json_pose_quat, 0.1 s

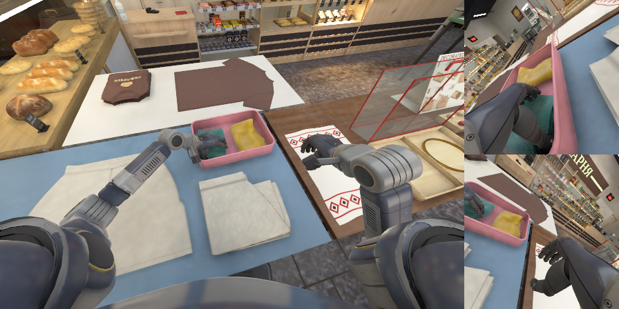R 387 -244 198, 17 0 -99, 99 0 17, 45, tips 15 17 125, 21 77 125, 4 77 125, -12 77 121, -28 80 109. L 530 79 29, 10 -14 -98, -58 79 -17, 96, tips 15 10 123, 21 -107 123, 4 -107 126, -12 -104 122, -28 -97 106. Base. Head 0 54. Camera 105 -2 613, 58 0 -81, 0 -100 0
{"right": {"position": [0.387, -0.244, 0.198], "rotation": [0.059, 0.705, 0.704, 0.061], "gripper": 0.045, "thumb": [0.015, 0.017, 0.125], "index": [0.021, 0.077, 0.125], "middle": [0.004, 0.077, 0.125], "ring": [-0.012, 0.077, 0.121], "little": [-0.028, 0.080, 0.109]}, "left": {"position": [0.530, 0.079, 0.029], "rotation": [0.025, -0.310, 0.947, -0.083], "gripper": 0.096, "thumb": [0.015, 0.010, 0.123], "index": [0.021, -0.107, 0.123], "middle": [0.004, -0.107, 0.126], "ring": [-0.012, -0.104, 0.122], "little": [-0.028, -0.097, 0.106]}, "base": [0.000, 0.000, 0.000], "head": [0.001, 0.948]}

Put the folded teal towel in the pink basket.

{"right": {"rotation": [0.060, 0.705, 0.704, 0.060], "index": [0.021, 0.076, 0.125], "little": [-0.027, 0.080, 0.109]}, "left": {"position": [0.529, 0.077, 0.024], "rotation": [0.022, -0.294, 0.953, -0.073], "thumb": [0.016, 0.025, 0.117], "index": [0.021, -0.106, 0.124], "middle": [0.004, -0.107, 0.125], "ring": [-0.013, -0.107, 0.121], "little": [-0.027, -0.103, 0.103]}}
